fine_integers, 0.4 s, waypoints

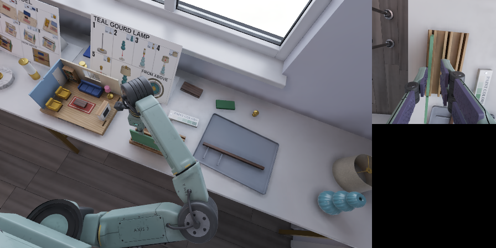R 600 -39 180, 0 1 -100, 100 9 0, 20. Base. Camera 322 -220 911, 44 4 -90, 34 -93 12
59952,-3905,18038,-21138,-23139,-150,1999,0,0,0

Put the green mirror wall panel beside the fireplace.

59165,-8806,17120,-22152,-22222,-90,2000,7,-5,0
